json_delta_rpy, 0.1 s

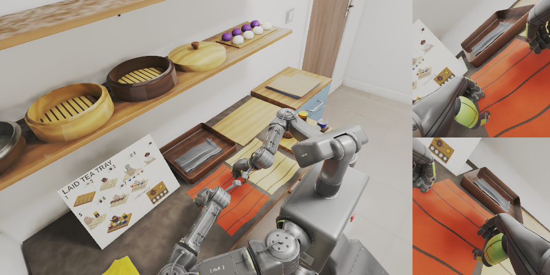R 378 -37 35, 1 3 -100, 100 -2 1, 31, tips 15 24 125, 21 70 125, 4 70 125, -13 70 122, -28 72 109. L 396 159 34, 1 -3 -100, -98 18 -1, 31, tips 15 -24 124, 21 -70 125, 4 -70 125, -12 -71 121, -28 -73 109. Base. Camera -55 533 939, 56 -50 -66, -73 -67 -11

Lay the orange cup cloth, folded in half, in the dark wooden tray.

{"right": {"position": {"x": -0.4, "y": -0.2, "z": -2.0}}, "left": {"position": {"x": 0.7, "y": -0.4, "z": -2.1}}}
